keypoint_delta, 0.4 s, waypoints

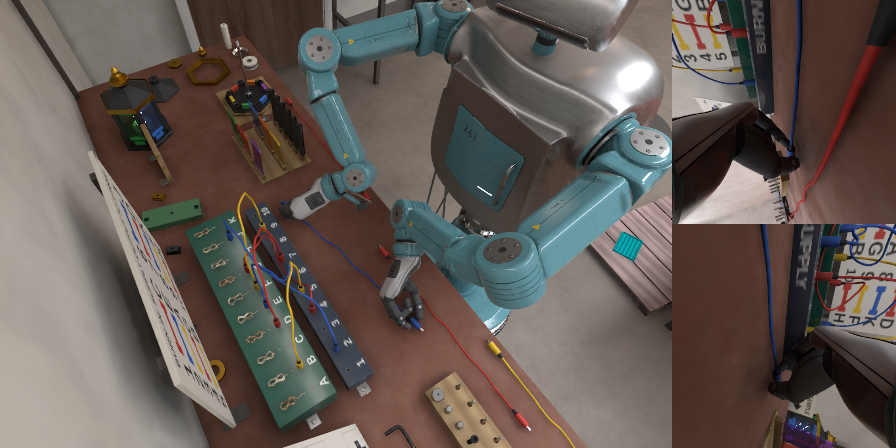R -134 877 646, -57 65 51, -69 -4 -73, 10, tips 15 29 124, 15 65 126, 7 43 74. L 151 877 342, 47 64 -61, 78 3 63, 9, tips 15 -30 124, 16 -64 125, 6 -43 74. Base. Camera 890, -1 83 56, 100 2 0

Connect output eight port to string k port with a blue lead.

R500500500495501496504501506t501505500i501493500m500500499 L500500500495500496504500503t501495500i500505500m500500500 B499500500
